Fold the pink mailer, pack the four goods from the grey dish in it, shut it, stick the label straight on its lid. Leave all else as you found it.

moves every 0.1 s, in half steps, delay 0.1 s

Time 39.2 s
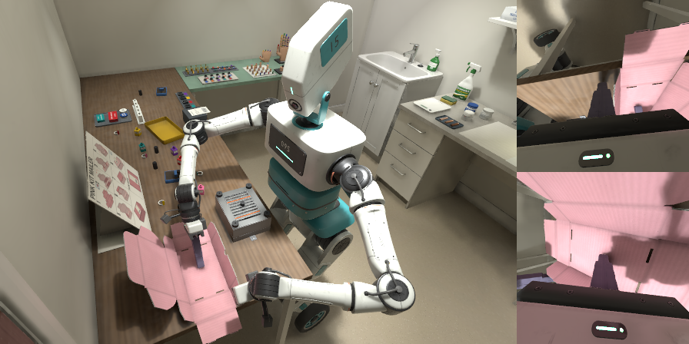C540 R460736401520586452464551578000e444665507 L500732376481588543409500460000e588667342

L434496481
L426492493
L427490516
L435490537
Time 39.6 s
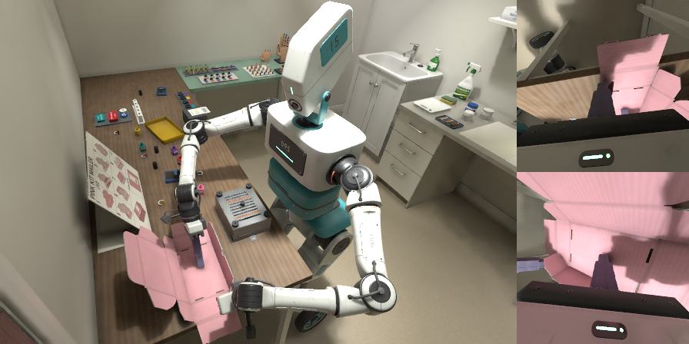C540 R460736401520586452464551578000e444665507 L488732371481588543408500460000e575670343

L454496557
L475504568
L495508562501500502500
L509510544
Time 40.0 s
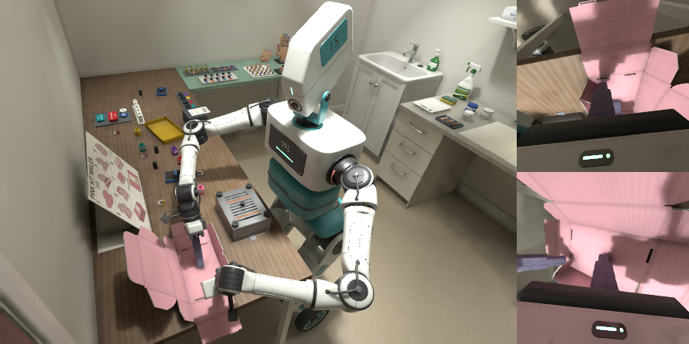C540 R460736401520586453464551578000e444665507 L478730382481588543408500460000e565672346

L502504506
L489496468
L495494444
L506496435
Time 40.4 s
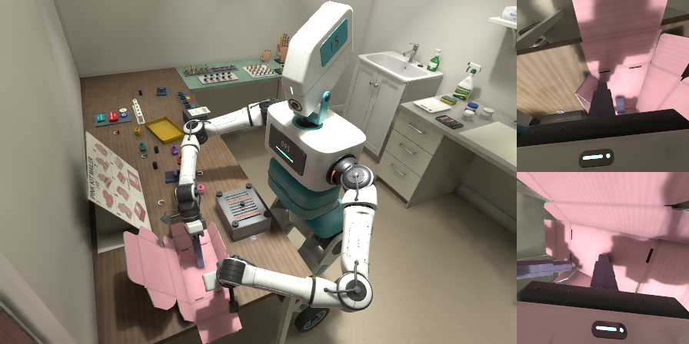C540 R460736401520586452464551578000e444665507 L478731384481588543408500460000e565673346

L507494431500500504500
L498490430502502510500
L481486419503502518500
L465480411505500524500
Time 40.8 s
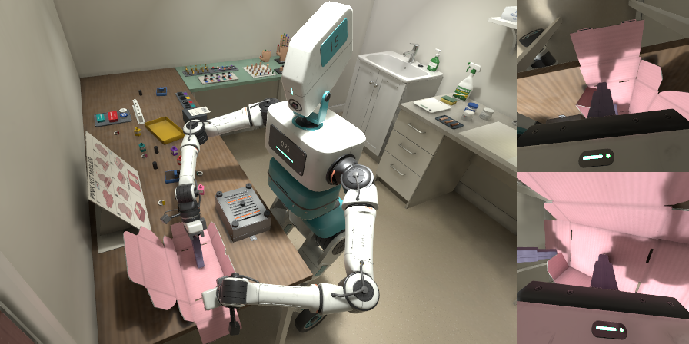C540 R460736401520586452464551578000e444665507 L479729370478587544408497460000e568671344

L453478413504500522500
L441482422504500520500
L430490442501500513500
L425500457
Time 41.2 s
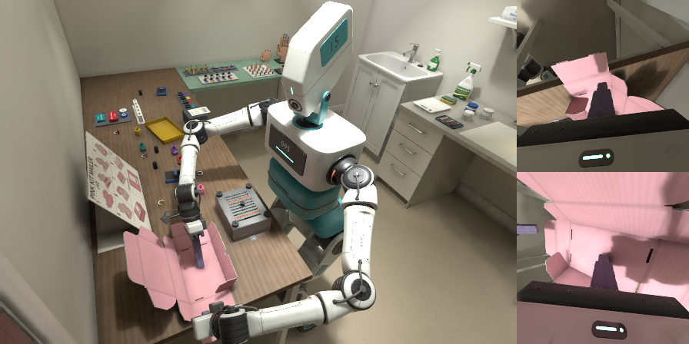C540 R460736401520586452464551578000e444665507 L469724351464581547410483460000e564670345

L430504470
L442506478
L450508481
L458522502
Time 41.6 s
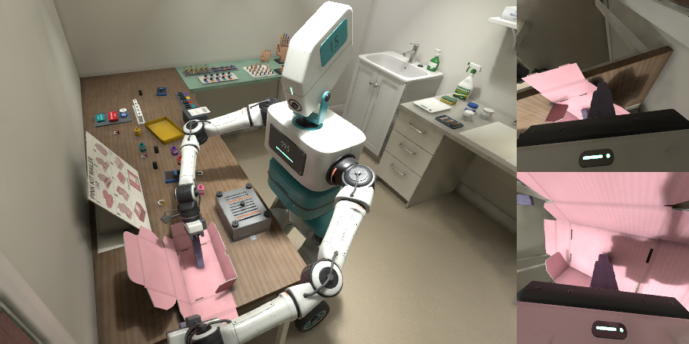C540 R460736401520586452464551578000e444665507 L455724344463580547410481461000e544666351

L468540528
L490546539
L514538540
L536522535
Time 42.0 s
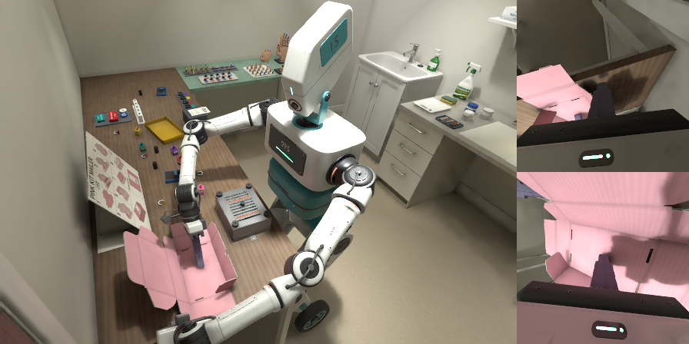C540 R460736401520586452464551578000e444665507 L449730348463580547410481461000e537667356

L551508531499500503500
L554496532497500510500
L549486541494502517500
L534480553492502523500
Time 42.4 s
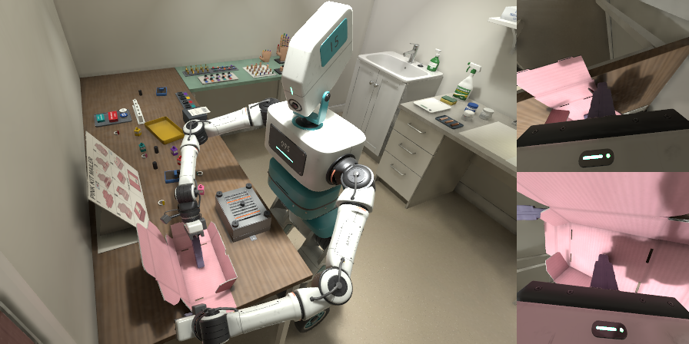C540 R460736401520586452464551578000e444665507 L459732356460580544411477460000e557674349

L515480565493502524500
L492486572495502519500
L472498569497502510500
L459512555
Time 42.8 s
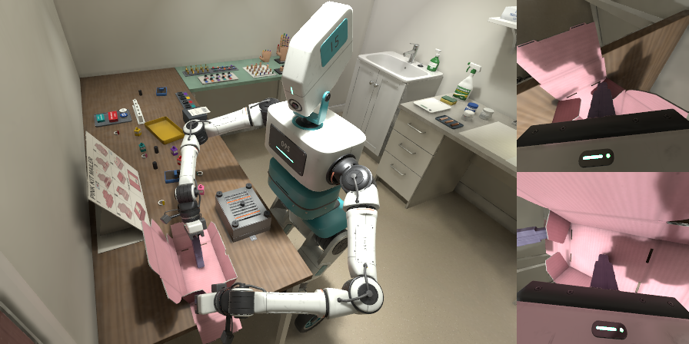C540 R460736401520586453464551578000e444665507 L462728369447575539416460463000e573676346

L458518536
L479510513
L510496494
L532488472
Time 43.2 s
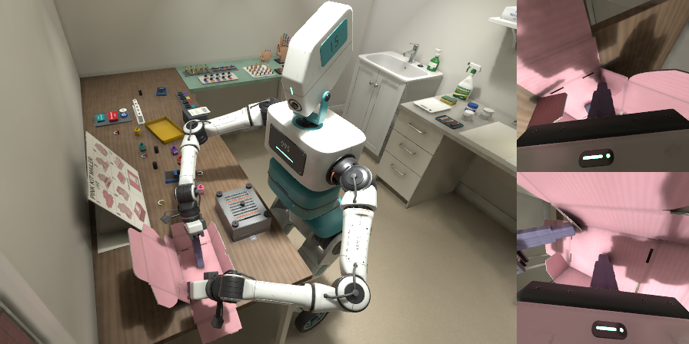C540 R460736401520586452464551578000e444665507 L455730377447575539416459464000e566679348

L539488457502500499500
L532494451503500497500
L522500453502500495500
L512502465502500495500
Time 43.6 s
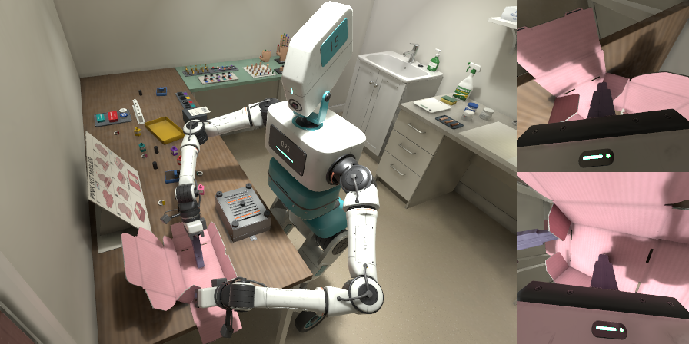C540 R460736401520586452464551578000e444665507 L463728369447575540416460463000e573676346

hold
hold
hold
hold
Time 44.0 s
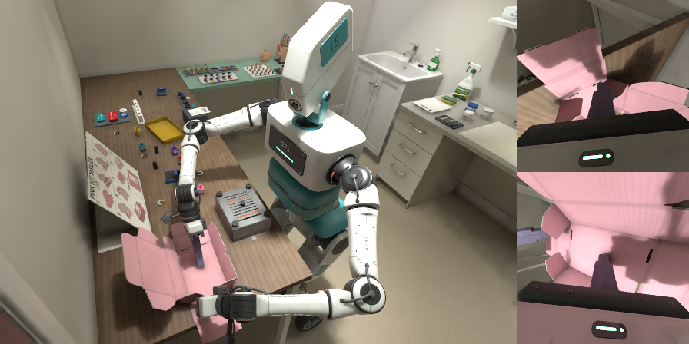C540 R460736401520586452464551578000e444665507 L465728365449576541415462463000e574675345

hold
L502480493500500500524
L504458488499500498540
L507452491496500491540
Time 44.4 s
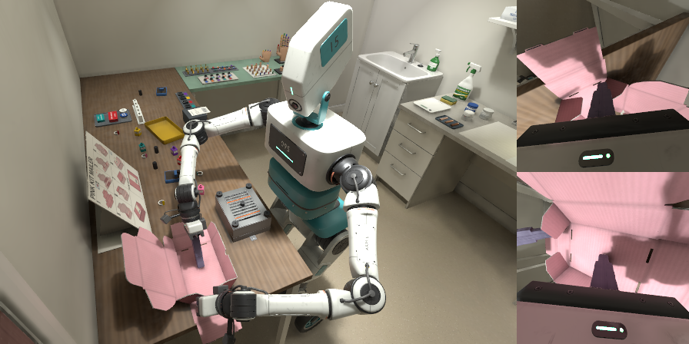C540 R460736401520586453464551578000e444665507 L465726365449576541415462463000e574674345

L508460499493498483540
L509474505491496478538
L508486510489496477538
L509494516487496473500
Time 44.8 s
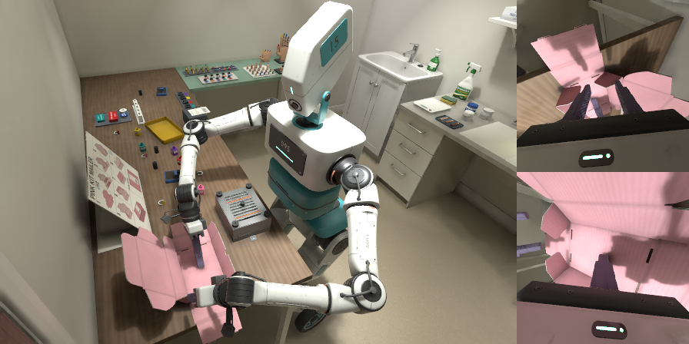C540 R460736401520586452464551578000e444665507 L467717364457583536412470463067e570669343

L509496518486496469519
L511498517485494467500
L511498517485494467512
L509502516489496472500
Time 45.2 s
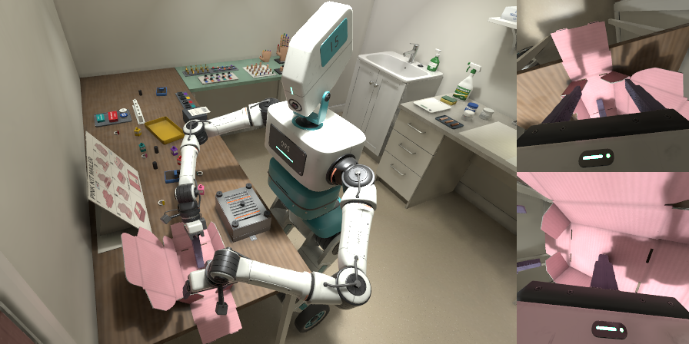C540 R460736401520586452464551578000e444665507 L469715368475593525409486462104e560664344

L507506512491498478500
L505514507494498485500
L501518504497498493500
L498520501
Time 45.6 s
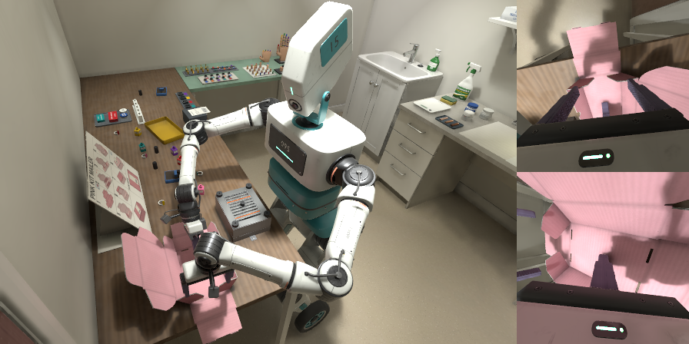C540 R460736401520586452464551578000e444665507 L471716371491598518408499460116e550662347

L498522501500500500481
L500518504
L501514508500502500464
L501516508
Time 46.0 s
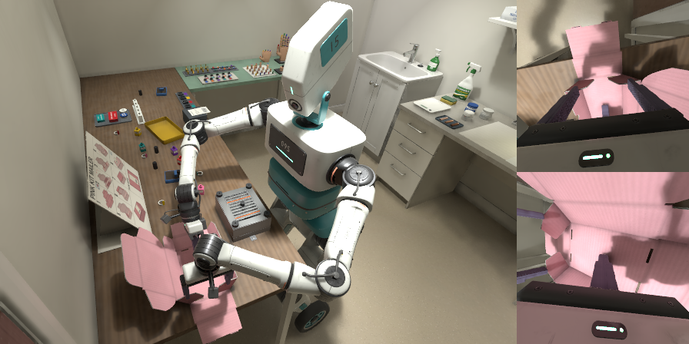C540 R460736401520586452464551578000e444665506 L471719372491598517409499459116e550663348

L502520510501500497460
L502522510501500497472
L500520511501500497480
L499520509
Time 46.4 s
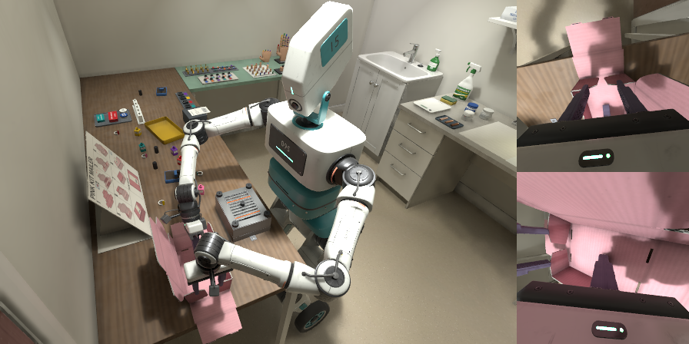C540 R460736401520586452464551578000e444665507 L471721374491598517408499460064e550664348

L500522506
L500524506
L501526504
hold
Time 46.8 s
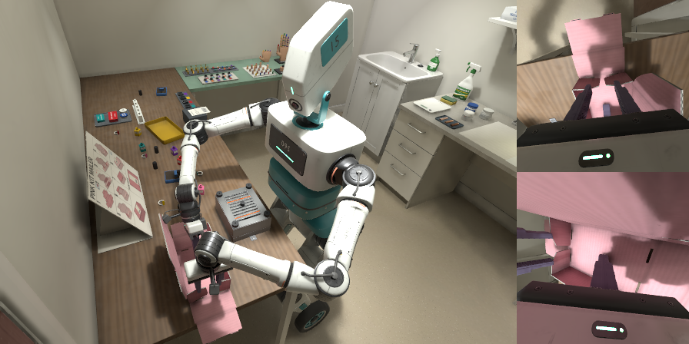C540 R460736401519586452464551578000e444665506 L471721375491598517409499459053e549664348

L503526501
hold
hold
R506506504
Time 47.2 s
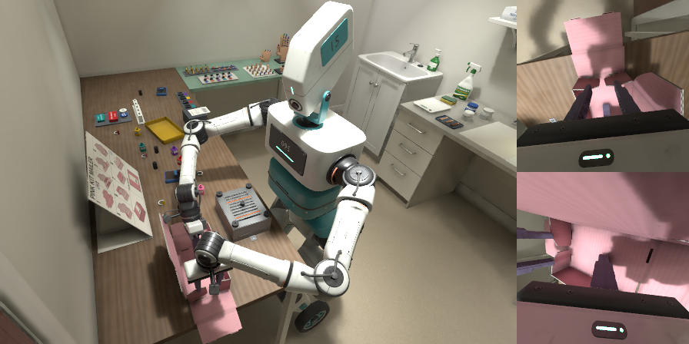C540 R460736401519586452464551578000e444665506 L471722375491598517409499460053e549665348

R502484506506500498500
R496466517504502499500
R485456534
R481468566502502499500
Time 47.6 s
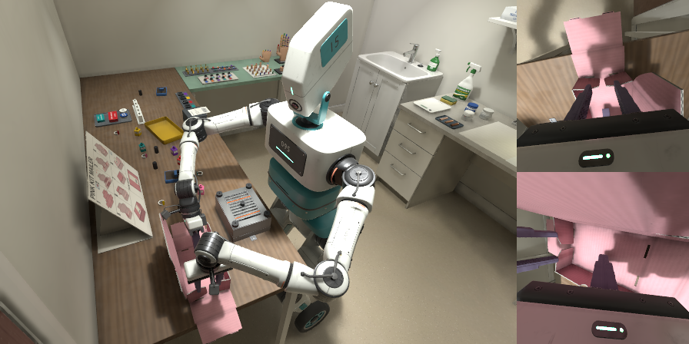C540 R460730404519587454465550579000e443662508 L470722375491598518408499460053e549665348

R478482591504500499500
R479488603e499480595
R481492604504500499500e506478601
R479492605504500500500
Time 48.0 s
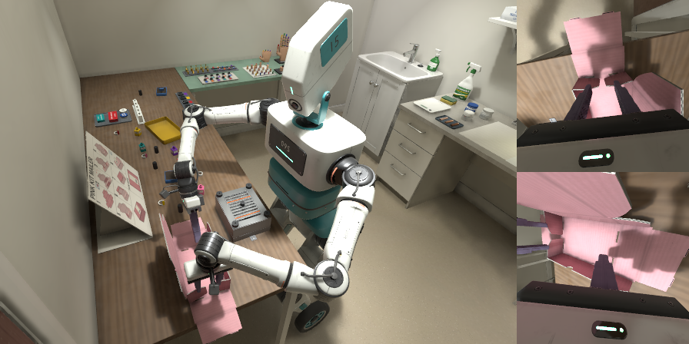C540 R455726424519587455465549580000e441658526 L470722375491598518408499460053e549665348

R483492604
R504494591
R530498574
R555504551
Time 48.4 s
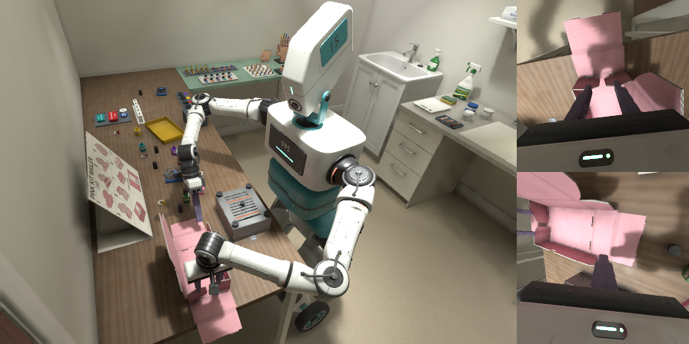C540 R455724445518588456465548580000e446655547 L470722375491598517408499460053e549665348

R567514527
R550532491
R523546461
R494542453502500499500
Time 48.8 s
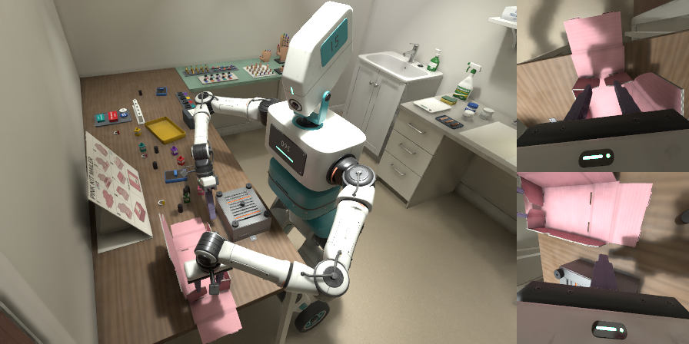C540 R466728448519588456465548581000e448656553 L470722375491598517408499460053e549665348

R470526456e483508453
R452512455
R447502448
R460498436
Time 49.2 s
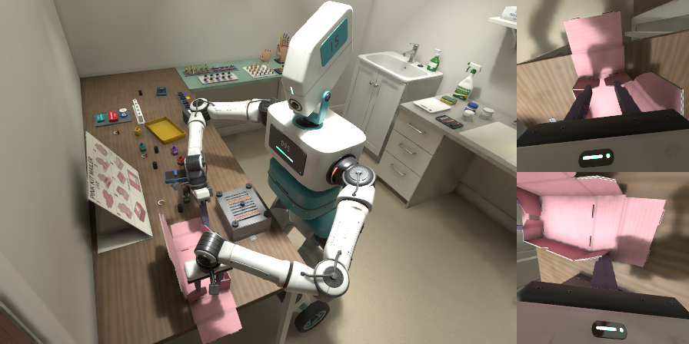C540 R459733438519588457465547581000e445659542 L470722375491598517408499460053e549665348

R477498427
R505500425
R527502433
R539502452
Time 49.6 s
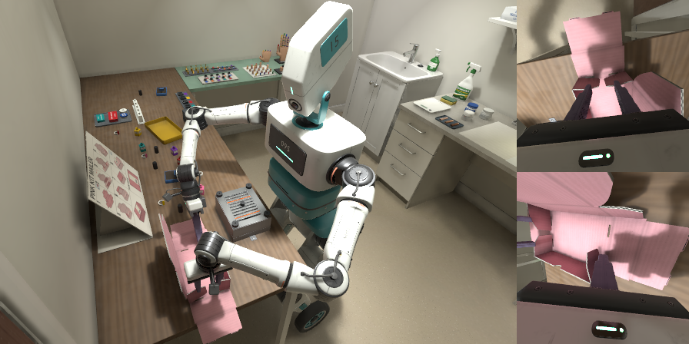C540 R458733423519588457465547581000e442660527 L470722376491598518409499460053e549665348

R537502474
R505502496
R470502516
R457502539
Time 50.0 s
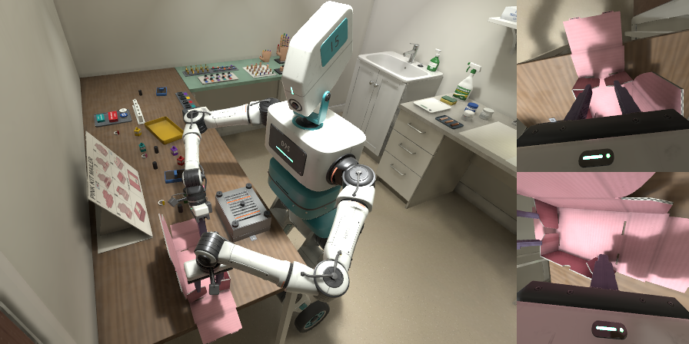C540 R461733419518588457465547581000e442661521 L470722376491598518409499460053e549665348

R459500553e502488555
R454494553499510496500e505486562 Le502500499
R449486544494522491500e511490565
R443482536492530490500
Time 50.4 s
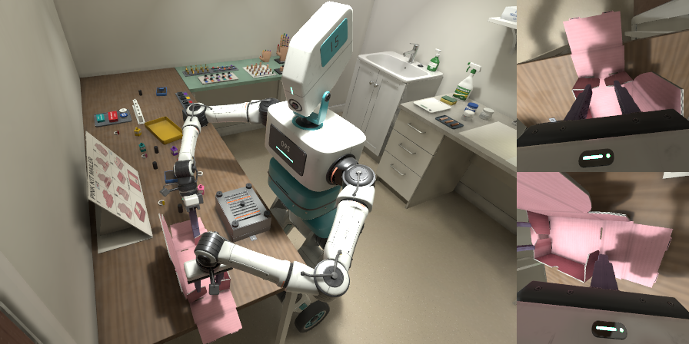C540 R452731430518587454470549582000e442659532 L470722376491598518409499460053e549664348

R440478528491534488500
R438476523491534488500
R434478518493534488500
R427484505494528490500
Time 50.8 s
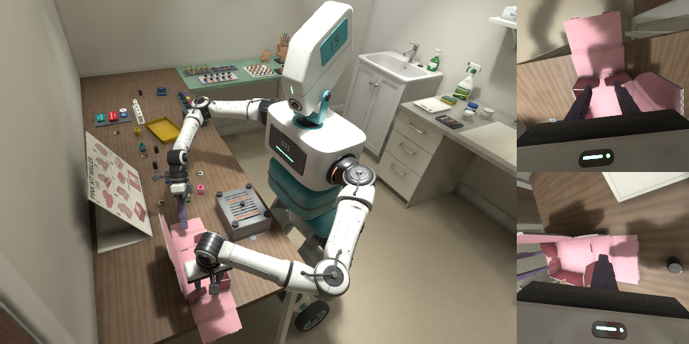C540 R438726436512582445496556583000e445658544 L470722376491598518409499460053e549663348

R421492491495518493500
R421502473497510497500
R431512461
R468532452
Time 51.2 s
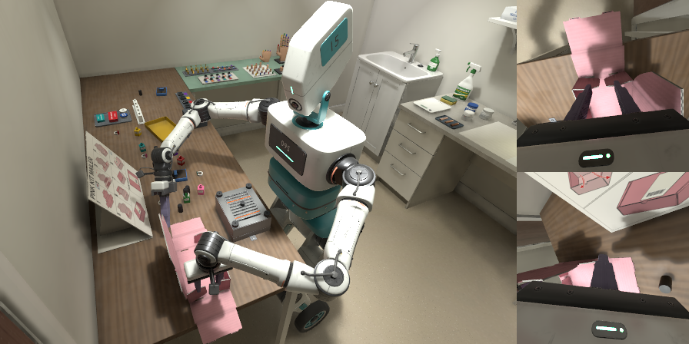C540 R420725432509580441508559580000e444660539 L470722376491598518408499460053e549663348

R511548452
R541542473501500502500
R552526496500500504500e502496516
R561512506496500512500e504488533
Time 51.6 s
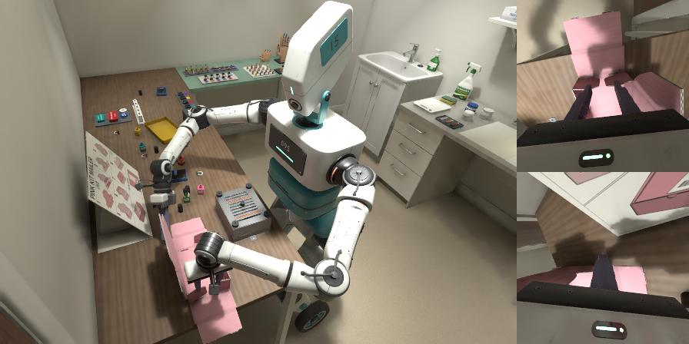C540 R425732426508580441508559581000e444663534 L470722376491598518408499460053e549663348

R568504503492500518500e508494538
R570500487490500523500
R564500466490500523500
R548498442493500516500
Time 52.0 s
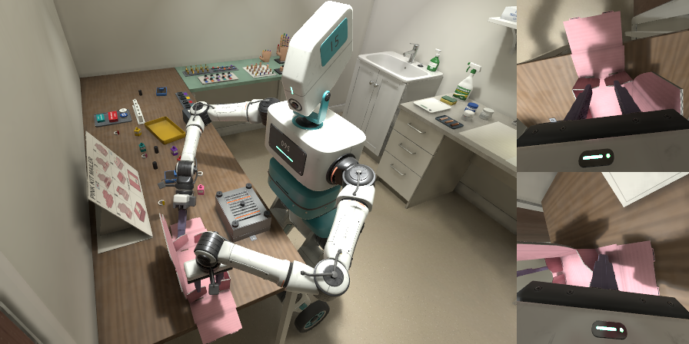C540 R440733425496577436499564577000e445662541 L470722376491598518408499460053e549663348

R528500429
R506502433499500503500
R493504451
R496502491
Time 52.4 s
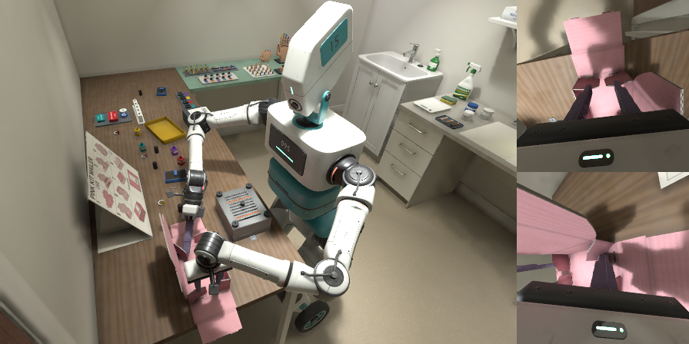C540 R445733411492575434495566575000e444667530 L470722376491598518408499460053e549663348

R503498529
R498500555501500497500
R486502563503498497500
R480500564511494496500
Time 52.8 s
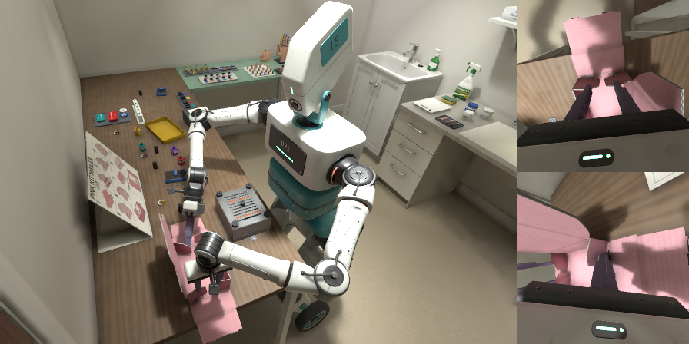C540 R445732419493575434496566575000e445666534 L470722376491598518408499460053e549663348

R479496562523490497500
R484492556528486500500
R488494552533484502500
R489494549533482502500
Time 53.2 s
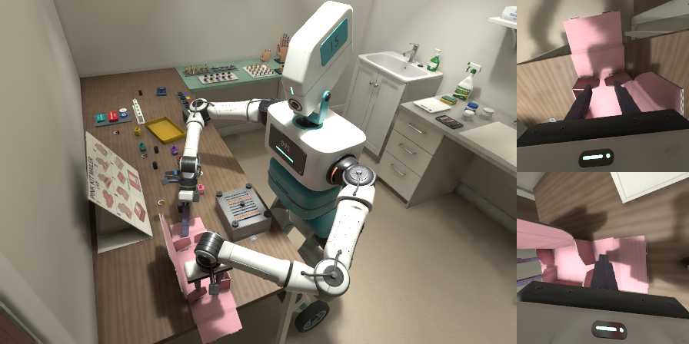C540 R441731432498585447489553584000e444659541 L470722376491598518408499460053e549663348

R490492545533482502500e489466478
R492492544534482504500e489466472
R492492544534482504500
R492492546534482504500
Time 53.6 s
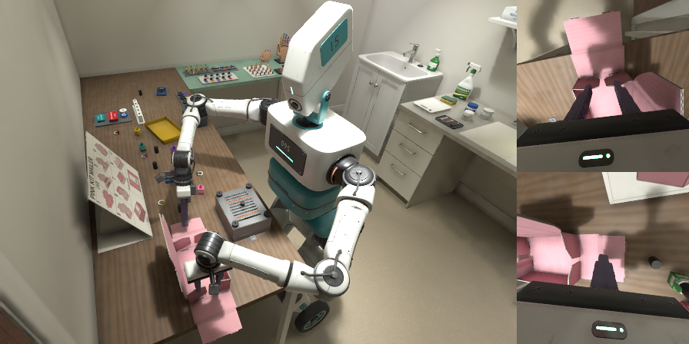C540 R439729442501595469475530592000e442651537 L470722376491598518408499460053e549663348

R491492547534484504500
R491498547534484504500
R490508545529484503500
R491524536518490502500
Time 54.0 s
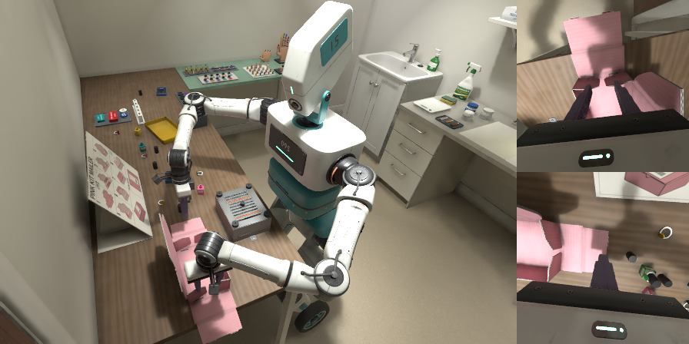C540 R437727453500600494463506593000e441647531 L470722376491598518408499460053e549663348

R492536523509496501500
R496528510
hold
hold
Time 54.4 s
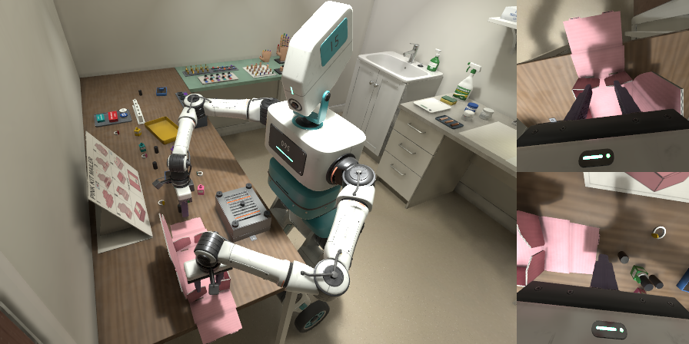C540 R436733458500600500460500592000e441648530 L470722376491598518408499460053e549663348

hold
R497502499
R497504499
R497512497
R497520497
R499524496
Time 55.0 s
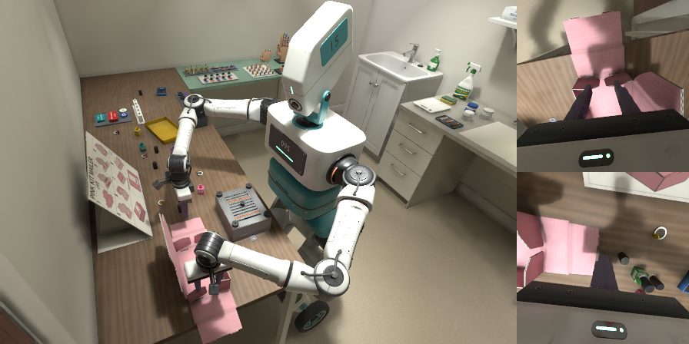C540 R436734457500600500460500592000e441649530 L470722376491598518408499460053e549663348

R498522494500498500500
R497512493
R501504491
R503504486
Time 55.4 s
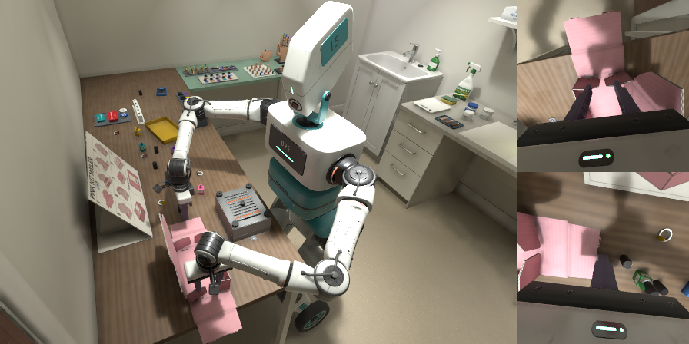C540 R436737457500600500459500591000e441650529 L470722376491598518408499460053e549663348

R505502485
R504494488
R503480490
R505466485
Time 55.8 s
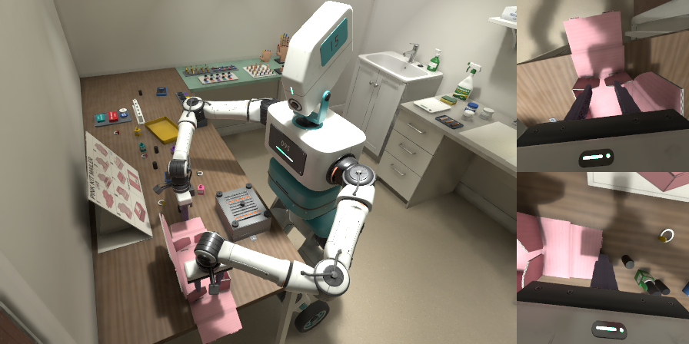C540 R436736456499600501459499591000e441650527 L470722376491598518408499460053e549663348

R508458477
R513454467
R517456457
R524476441e497484454
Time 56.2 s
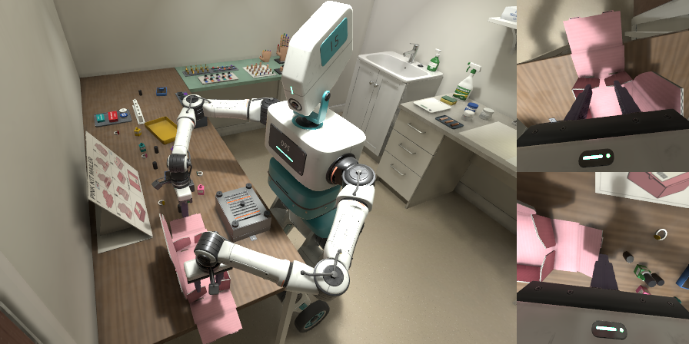C540 R438727452499600501459498591000e440647526 L470722376491598517408499460053e549663348

R529502432
R525530443
R513540467
R500542496
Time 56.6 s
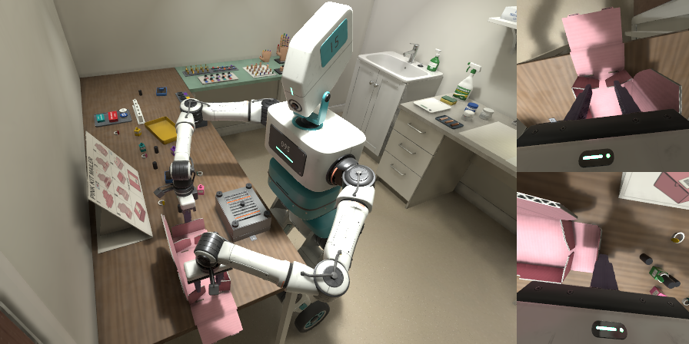C540 R443728441499600501459499591000e440646515 L470722376491598518408499460053e549664348

R493540514
R491538516
R494534511
R497530508
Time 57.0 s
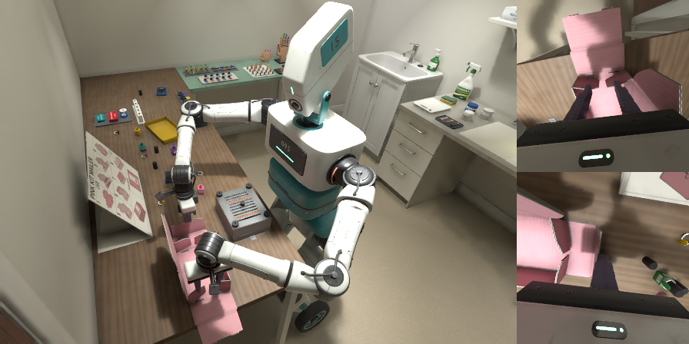C540 R442734443500600499459501591000e440650516 L470722376491598518409499460053e549664348

hold
hold
R498524501
R498522501
R499512498499502498500 L505524496
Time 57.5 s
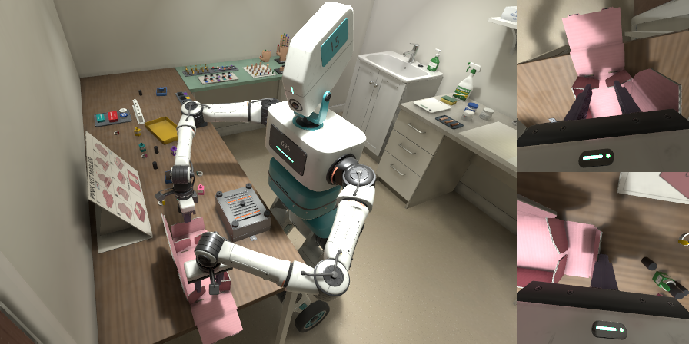C540 R442734443500600498459502591000e440650517 L470722376491598518409499460053e549664348

R500500496495502498500
R502498493492500497500 L506526493
R502498488490500496500 L507526491
R505500485489500494500
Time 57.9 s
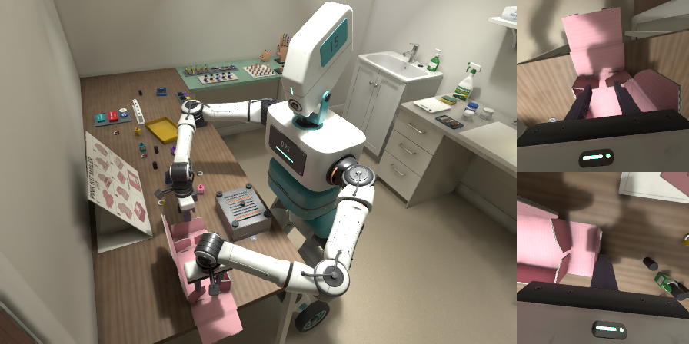C540 R442733442503600493459508591000e440650520 L470722376491598518408499460053e549664348

R505502485487500494500
R503506486490500496500
R504510488
R503516490497500499500
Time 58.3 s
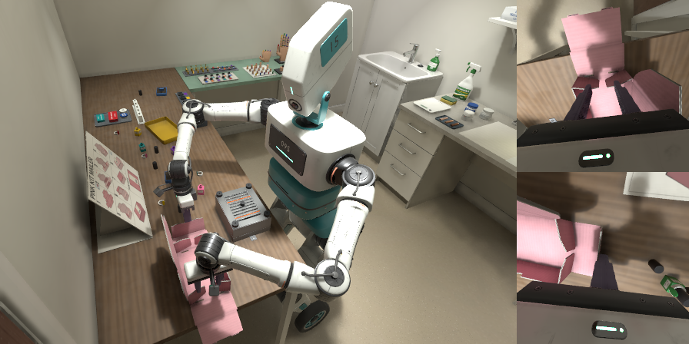C540 R443733441506599485460516590000e440652524 L470722375491598518408499460053e550664348

R503522492500500500500
R502524493508500503500
R500526496515500505500
R499528498517500506500
